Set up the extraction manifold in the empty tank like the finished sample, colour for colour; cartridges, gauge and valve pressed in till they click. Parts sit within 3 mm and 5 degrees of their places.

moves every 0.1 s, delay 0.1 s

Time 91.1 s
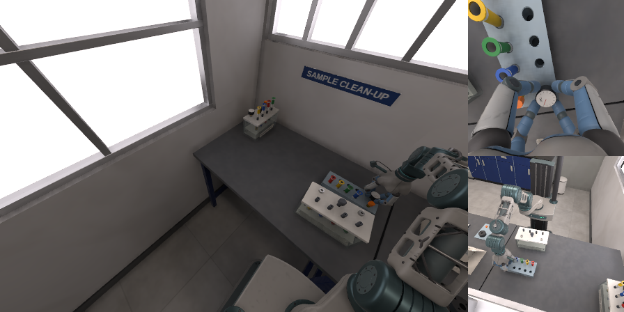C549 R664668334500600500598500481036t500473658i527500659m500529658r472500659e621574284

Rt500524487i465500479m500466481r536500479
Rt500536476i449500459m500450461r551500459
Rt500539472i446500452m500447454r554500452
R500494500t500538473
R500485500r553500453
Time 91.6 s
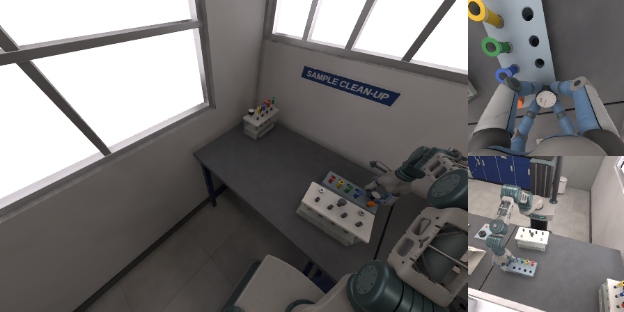C549 R664668334500600500598500481032t500476657i525500657m500527657r474500657e621574284

R496472499502500499500
R489460498505500497500
R478455497507499495500e476468470
R468458496508499495500
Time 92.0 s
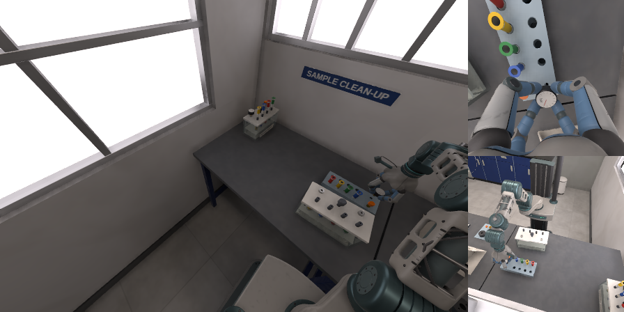C549 R662657334502600503598499481032t500476656i525500657m500526657r474500657e616568280

R460464495509499495500
R454469496510499496500
R450474496508498497500
R449479495505498500500
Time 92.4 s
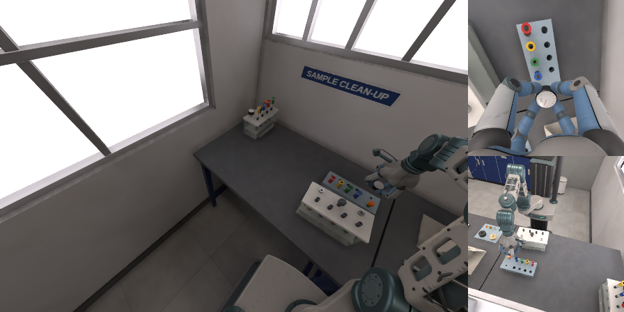C549 R646641333510598517598493482032t500476656i525500657m500526657r474500657e602555264

R448483497501498502500
R448485498496498504500
R447488498492498505500
R446492498490498506500
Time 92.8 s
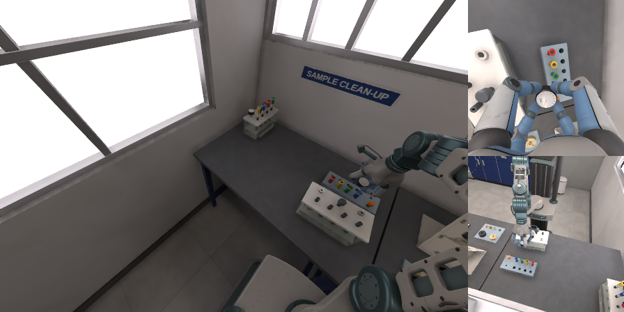C549 R627634331510597521599494484032t500476656i525500657m500526657r474500657e591550254

R447496499490498505500
R450499499490499504500
R457504499491499503500
R467509499493499502500
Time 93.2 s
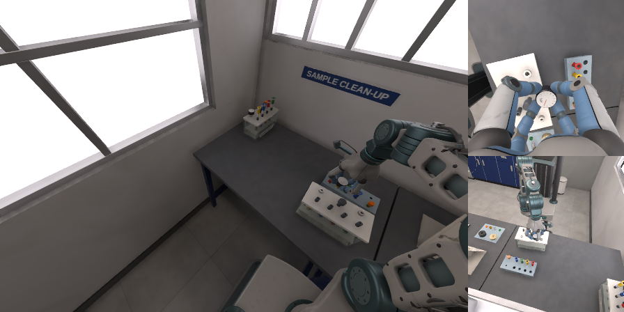C549 R605631330503600509599499487032t500476656i525500657m500526657r474500657e585550257

R479511499495499501500
R490511500
R497508500
R500504499
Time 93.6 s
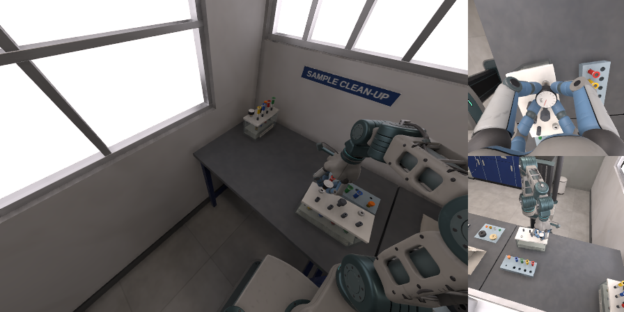C549 R592636330501600500599499488032t500476656i525500657m500526657r474500657e583550261

hold
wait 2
R500500501t500537475m500447454
R500501502
R500502501
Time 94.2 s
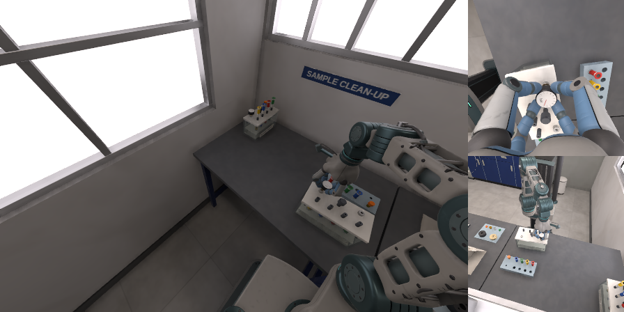C549 R592637329500600500599500489032t500476656i525500657m500526657r474500657e583550261

R500503500
R500505500
R500506500
R500506500
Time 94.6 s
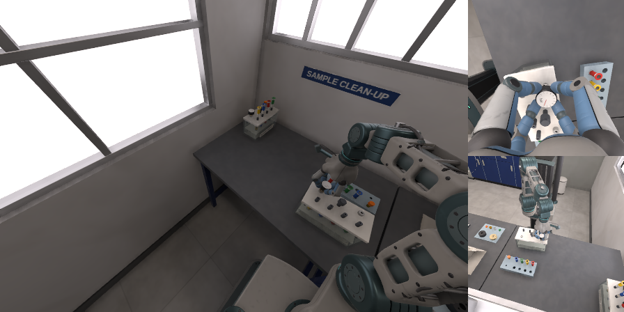C549 R592638330500600500599500488032t500476656i525500657m500526657r474500657e583550262

R500506500
hold
hold
hold
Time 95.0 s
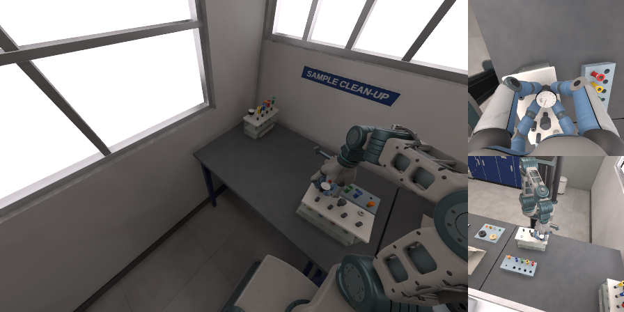C549 R592640330500600500599500488032t500476656i525500657m500526657r474500657e583550263

R500505500
R500509500
R500513500
R500517500t500537473m500448455
R500517500
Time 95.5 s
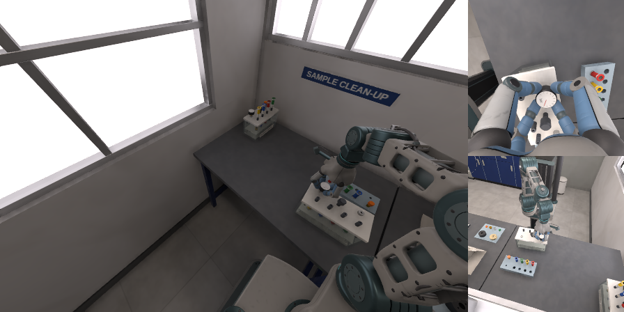C549 R592641330501600500599499488032t500476656i525500657m500526657r474500657e583550264

R500516500
R500512500499500501500
R500508500
R500504500
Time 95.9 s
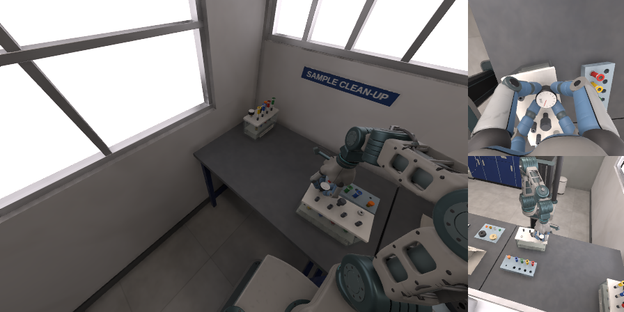C549 R592641330501600501599499488032t500476656i525500657m500526656r475500657e583550264

R500500500
hold
R500500500
hold
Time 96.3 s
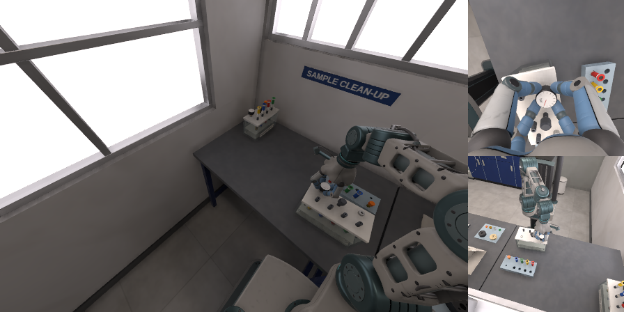C549 R592640330501600500599499488032t500476656i525500657m500526656r474500657e583550263

hold
Rt500521489i468500481m500469482r532500481
Rt500499500i501500500m500499500r501500500
Rt500498500i502500500m500502500r498500500
Rt500496500i504500500m500504500r496500500
Rt500494500i507500500m500506500r494500500
Rt500492501i508500500m500507500r493500500
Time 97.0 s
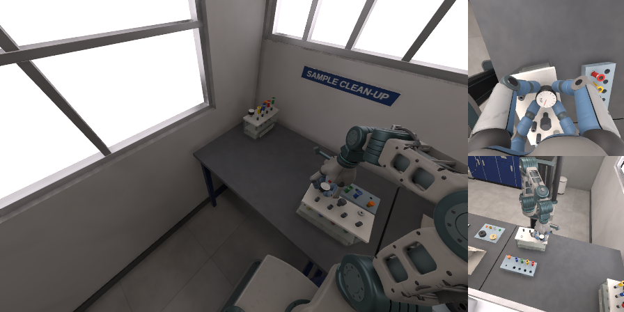C549 R592640330500600500599500488039t500472656i529500657m500530657r471500657e583550263

Rt500495501i505500500m500504500r495500500
Rr498500500
R500495500
R500487500
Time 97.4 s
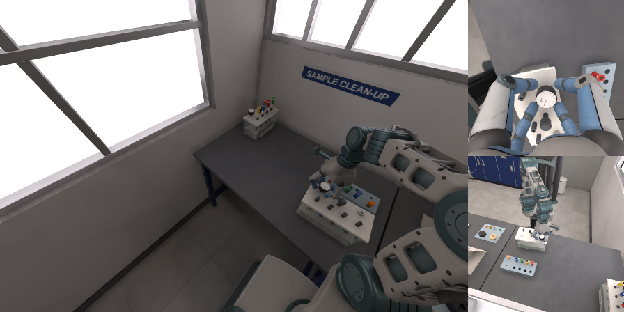C549 R592640330500600500599500488050t500466657i535500657m500535657r465500657e583550263

R503482500
R509482499501499500500
R520485498503499499500
R534490496506498498500
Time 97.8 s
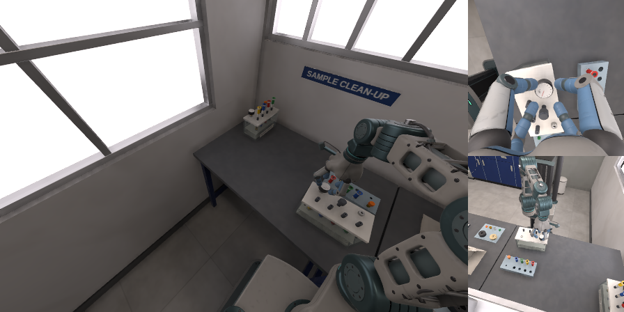C549 R594633330500600501599500489050t500466657i535500657m500535657r466500657e583550260

R545495495508498497500
R551501494509498497500
R553505494508497496500e516501488
R552509494506497495500
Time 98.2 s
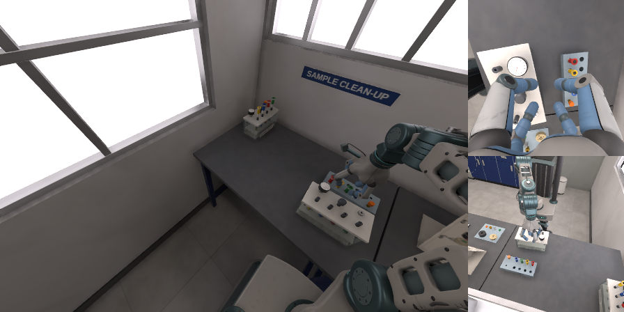C549 R614632328504599513600497492050t500466657i535500657m500535657r466500657e587550254

R551513495503497496500
R550516496500498498500
R549521497496498500500
R547525497493498501500
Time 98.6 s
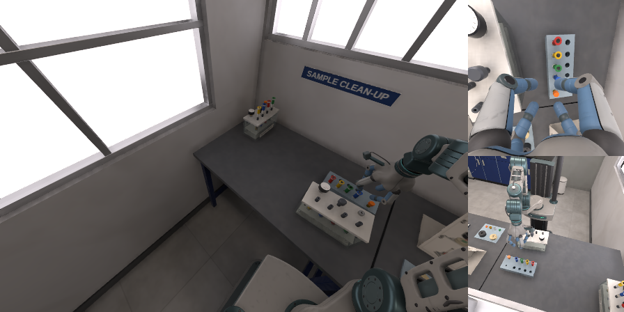C549 R635638326507599515600493496050t500466657i535500657m500535657r466500657e595551255

R541529498492498502500
R533532499492498503500
R524532499494499503500
R515529500496499503500
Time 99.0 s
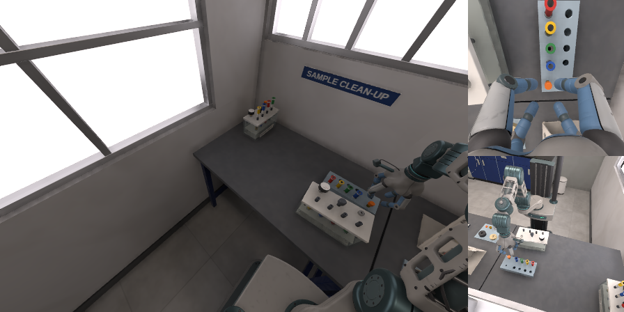C549 R652651324502600504600498500050t500466657i535500657m500535657r466500657e608558267

R507523499497500502500
R503516499
R501509500
hold
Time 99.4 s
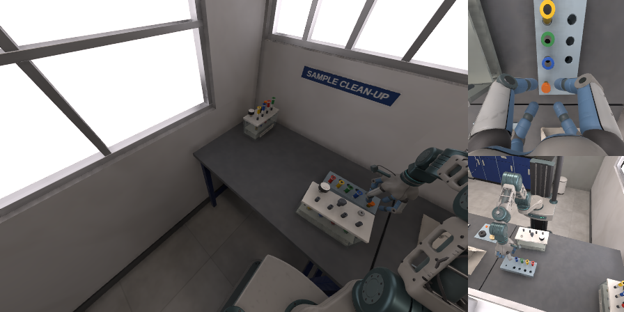C549 R655659324499600500600501500050t500466657i535500657m500535657r466500657e614563273

hold
hold
Rt500504500i491500500m500490500r505500500
hold
Rt500504500i496500500m500496500
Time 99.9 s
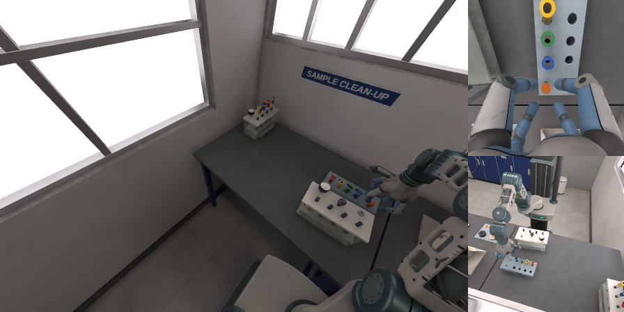C549 R655660324500600500600500500048t500467657i533500657m500533657r466500657e614563273

Rt500504500i496500500m500496500r505500500
Rt500504500r504500500
Rt500504500r504500500
Rt500509496i485500494m500486494r515500494
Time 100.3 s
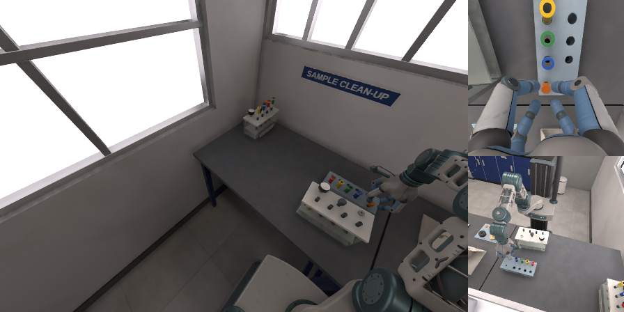C549 R655660324500600500600500500034t500473657i526500657m500526657r473500657e614563273

Rt500502500i499500500m500500501r502500500
R499503500t500510496i484500493m500485493r515500493
R499509500500499500500t500496502i505500502m500505502r495500502
R500514501t500497501i506500502m500506502r495500502
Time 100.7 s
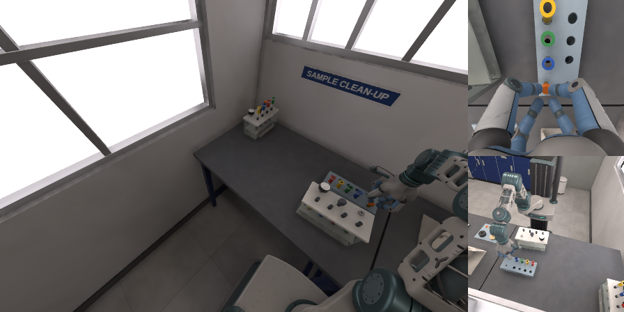C549 R655660324500600500600500500022t500478656i519500655m500519655r480500655e614563273

R500515500t500494503i510500504r491500504
R500514500
R500510500500500499500m500502501
R500505500
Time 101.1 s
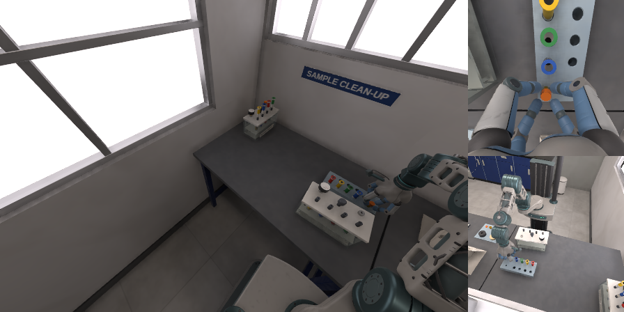C549 R655667324500600500600500501031t500475658i524500657m500525657r476500657e615565275

hold
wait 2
Rt500505500i495500500m500495500r504500500
hold
Rt500506500m500495500r504500500
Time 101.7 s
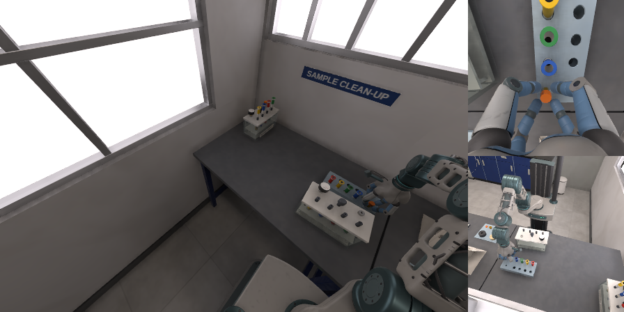C549 R655668324501600500600499501030t500475658i524500657m500525657r476500657e615566276

Rt500506500i495500500m500495500r504500500
Rt500506500i495500500m500495500r504500500
Rt500501500i495500500m500499500r505500500
R500501500t500508496i489500495m500488494r511500495
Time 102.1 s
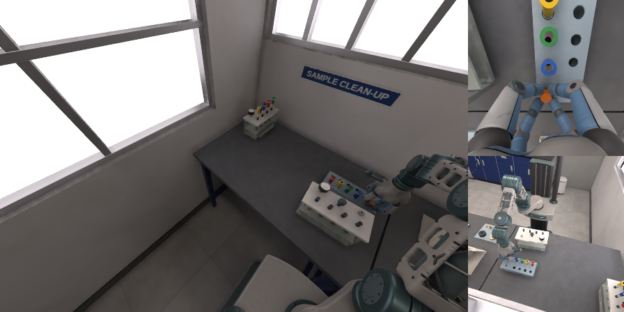C549 R655667324501600500600499501019t500482659i518500658m500520658r480500658e615566276

Rt500523485i468500478m500466477r533500478
Rt500536473i453500456m500451456r548500457
Rt500538470i450500449m500448449r551500450
R500495500t500536471i451500451r550500450
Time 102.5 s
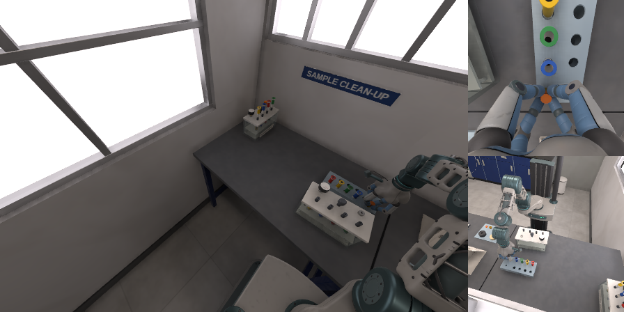C549 R655668324501600500600499501015t500484656i516500657m500518657r482500657e615566276

R500486500t500535472m500448449
R498475499
R495464497
R489457494
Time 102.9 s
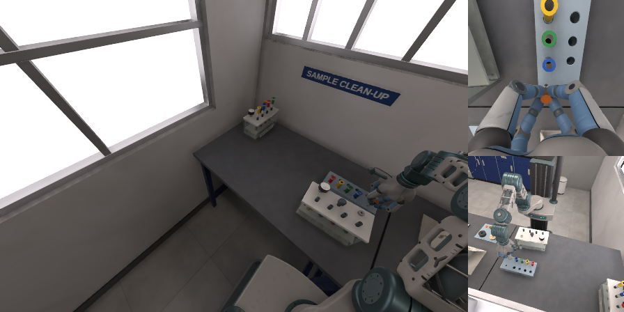C549 R654662324501600500600499501014t500485656i515500656m500518657r482500657e613564274

R482456490500499500500
R474459487500498501500
R468464483499498501500e478484471
R464471480499498501500
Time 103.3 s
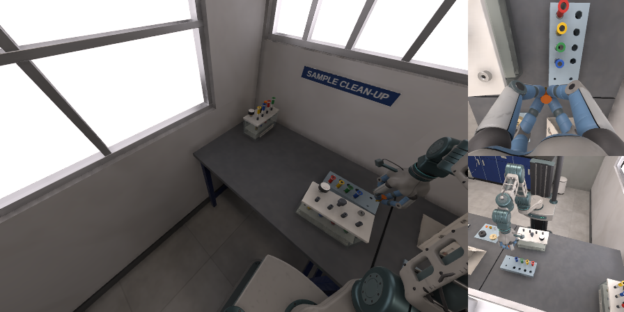C549 R647644320501600501600499502014t500485656i515500656m500518657r482500657e605556265

R462477478499498501500
R461483479499498501500
R463490481499498501500
R469497483500498501500
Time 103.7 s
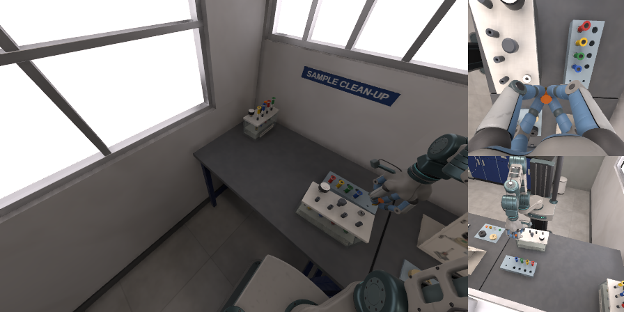C549 R630633311501600500600499505014t500485656i515500656m500518657r482500657e595551252

R477504487500498501500
R485508492t500535474i452501452m500448448r550501449
R493509497
R498507499
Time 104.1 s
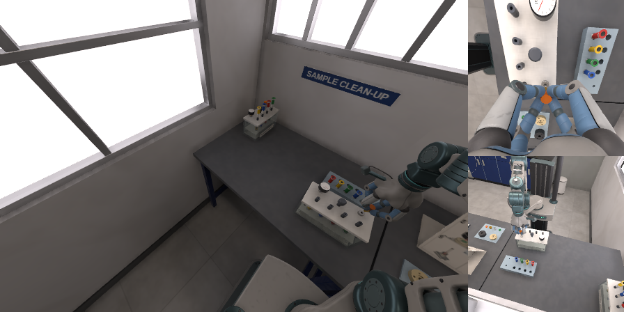C549 R621635306500600501600500507014t500485656i515500656m500518657r482500657e589550244

hold
hold
hold
R501501501
R501501501500499500500
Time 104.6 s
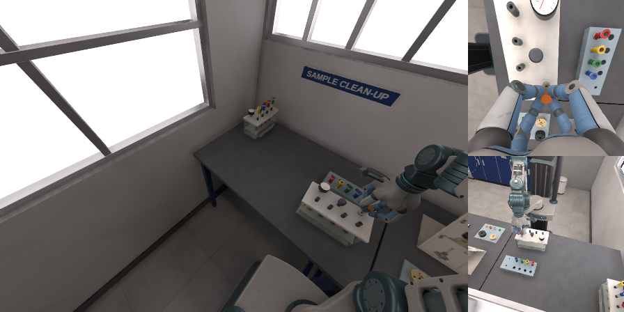C549 R620636306500600500600500507014t500485656i515500656m500518657r482500657e589550244

R501502501
R500503500
R500505500
R500505500
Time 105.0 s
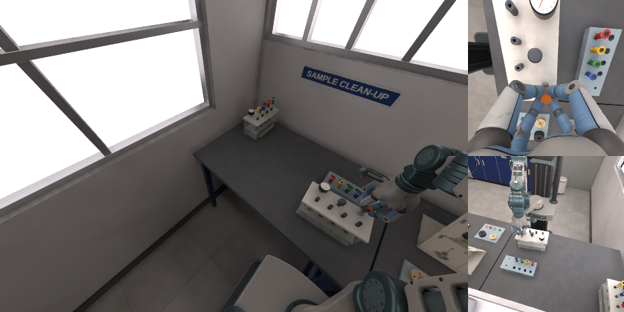C549 R621637306500600500600500508014t500485656i515500656m500518657r482500657e590550245

R500505500t500534474i452501451m499448447r550501448
R500506500i452501452m499448447r550501448
R500506500i452501452m499448447r550501449
Ri452501452m499448448r550501449
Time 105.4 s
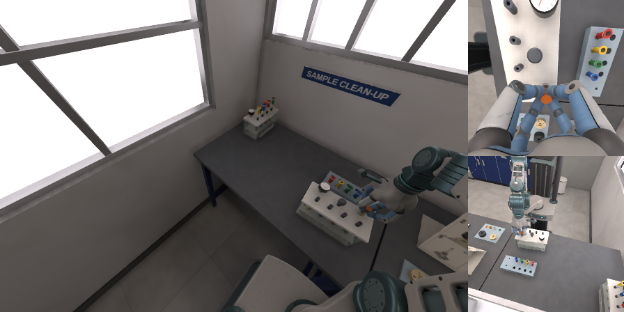C549 R621639306500600500600500508014t500485656i515500656m500518657r482500657e590550246

Rt500534475i452501452m499448447r550501449
Ri452501452m499448447r550501449
R500504501i452502452m499448447r550501449
R499508501i452502452m499448447r550501449
R499512500i452502452m499448448r550502449
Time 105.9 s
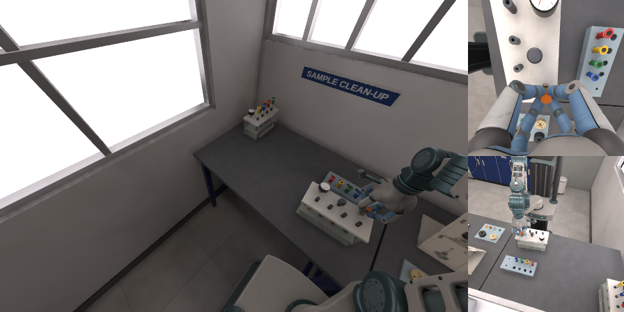C549 R621639306500600500600500508014t500485656i515500656m500518657r482500657e590550246

R499514500i452502452m499448448r550502449
R499516500t500536472i452500451m500449450r550500451
hold
hold
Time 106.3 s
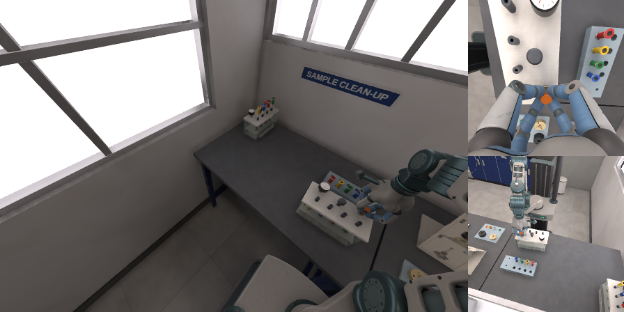C549 R621640307501600501600499508014t500485656i515500656m500518657r482500656e591550246

R500512500
R500507500499500501500
R500503500
R500500500
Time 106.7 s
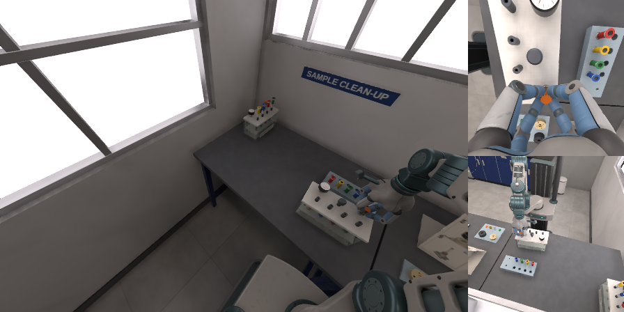C549 R621640306501600500600499508014t500485656i515500656m500518657r482500656e590550246

R500500500
hold
R500500500
hold
Rt500528480i460500466m500457465r542500466
Rt500510494i484500491m500483491r516500491
Rt500499500i501500500m500501500r499500500
Rt500497500i503500500m500503500r497500500
Rt500496500i505500500m500505500r495500500
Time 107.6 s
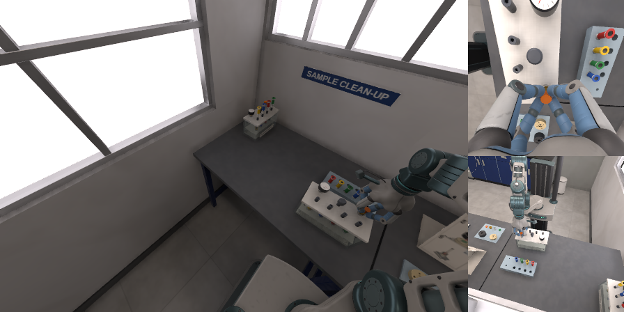C549 R620640306500600500600500508017t500484656i516500656m500519657r481500657e590550246

Rt500493500i507500500m500506500r494500500
Rt500493501i507500501r494500500
Rt500495501m500502500r498500500
R500499500
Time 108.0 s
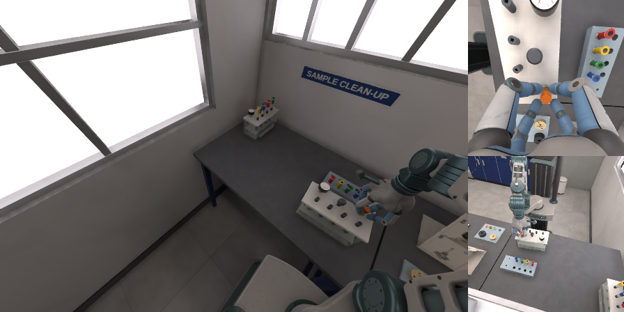C549 R620640306500600500600500508027t500478656i522500657m500524657r476500657e590550246

R500491500
R500483501
R502482508
R504486517500501500500
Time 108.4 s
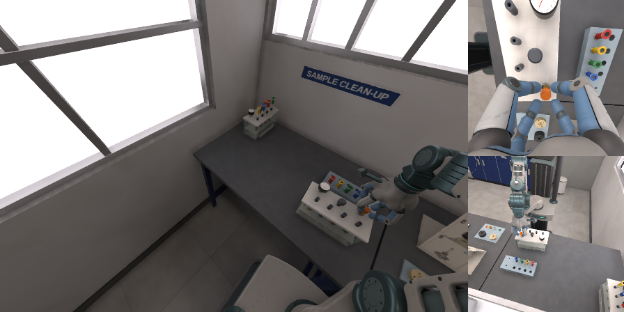C549 R620637306500600500600500508032t500475657i525500657m500526657r474500657e589550244

R507492533499502500500
R510498545500503500500
R512507552500503500500
R512513553500504499500
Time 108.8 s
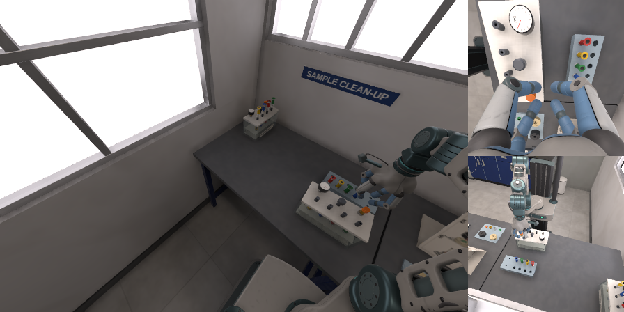C549 R623632316500600500600500506032t500475657i525500657m500526657r475500657e592551256

R512520552500504499500
R511526549501503500500
R509533540501502500500
R507537529501502499500
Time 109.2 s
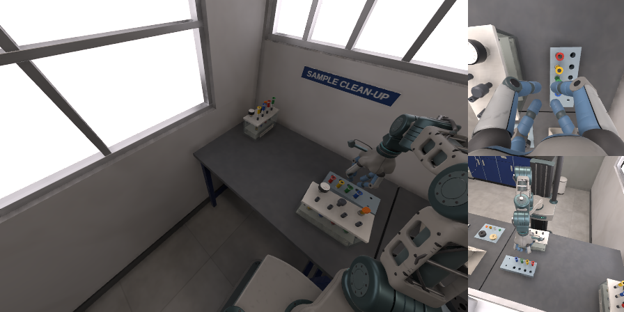C549 R629640340499600499600501500032t500475657i525500657m500526657r475500657e598558278

R504536517
R502532508
R501523502
R500515500e504505500
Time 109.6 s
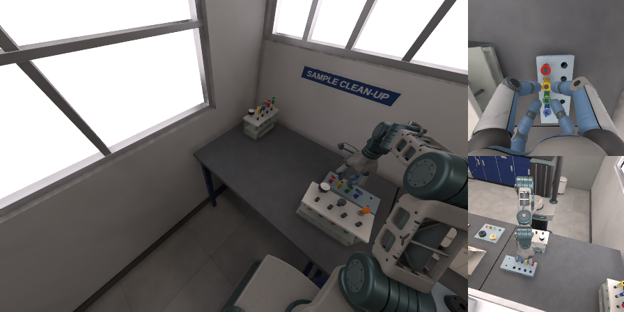C549 R631655349500600499600500498032t500475657i525500657m500526657r475500657e601565289

hold
R500502499
hold
hold
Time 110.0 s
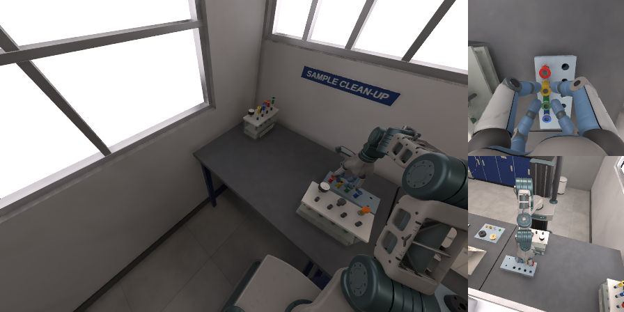C549 R631658349500600500600500498032t500475657i525500657m500526657r475500657e602566289

R500506500
R499512499
R499516500
R500515500
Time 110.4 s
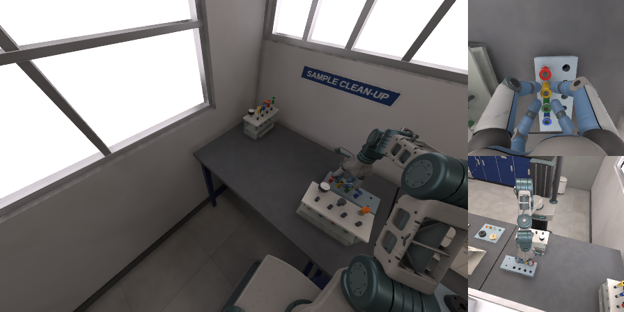C549 R630660349500600500600500499032t500475657i525500657m500526657r475500657e603566290

R500512500
R500508500
hold
R500501499
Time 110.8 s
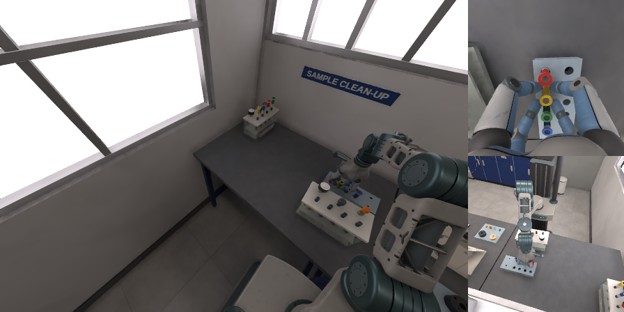C549 R630666349500600500600500499032t500475657i525500657m500526657r475500657e603568291

hold
hold
Rt500504500i495500500m500495500r503500500
hold
Rt500504500i495500500m500495500r504500500
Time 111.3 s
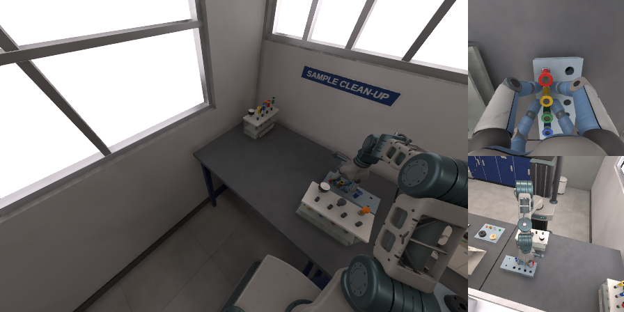C549 R630667349500600500600500499031t500475657i525500657m500525657r475500657e603568291

Rt500504500i495500500m500495500r504500500
Rt500504500i495500500m500495500
Rt500504500i495500500m500495500r504500500
Rt500504500i495500500m500495500r504500501
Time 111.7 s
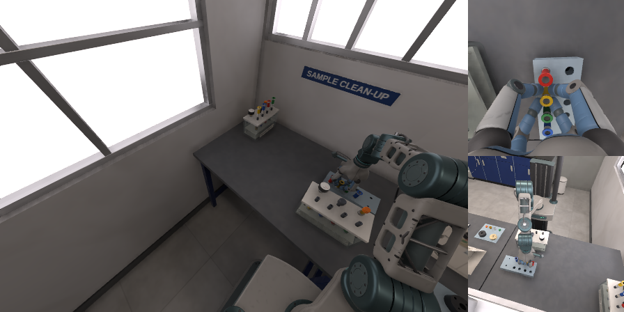C549 R630667349500600500600500499018t500481657i518500657m500518657r480500657e603568291

Rt500504500i495500500m500495500
Rt500500501i495500500m500499500r504500500
Rt500499500i500500499r503500500
Rt500515491i477500486m500476486r523500487
Rt500530480i458500466m500458466r541500468
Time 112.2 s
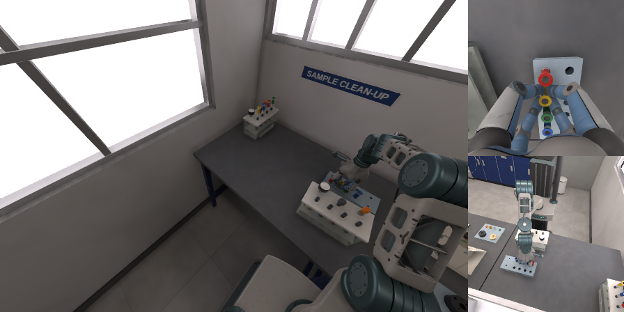C549 R630667349500600500600500499014t500483658i515500658m500516658r483500658e603568291

R500499500t500538470i449500447m500449447r551500448
R500490500t500533476i453500456m500453456r546500457
R500479500t500528481i459500465m500459465r540500466
R499465499501500500500t500526482i461500467m500460467r539500468
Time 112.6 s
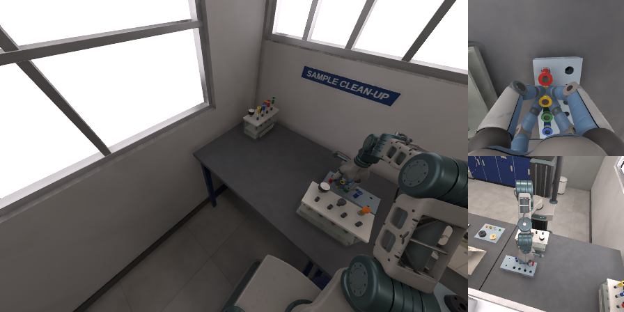C549 R630665349500600500600500499008t500486656i513500657m500513657r486500657e603567290

R497455498502500499500
R493450495504500499500t500528481i458500464m500458464r541500466
R486450491506500498500t500531477i455500457m500454457r545500459
R480453485506500498500t500534474i451500451m500451451r548500453
